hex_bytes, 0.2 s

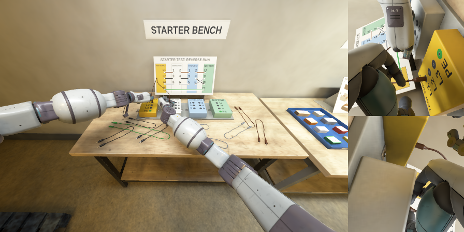R -32 538 762, 48 27 83, -83 -16 53, 3, tips 20 41 133, 26 75 136, 9 55 80. L -218 492 722, -16 54 83, -97 6 -23, 11, tips 24 -36 133, 26 -81 135, 8 -54 93. Base. Head 0 43. Camera 622, 0 68 73, 100 0 0

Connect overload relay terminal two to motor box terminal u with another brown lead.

75E80C739800800800E4F8137F17FF7FD8258008007FA84E800800800800800800E79800800800800800800800800800800800800800800
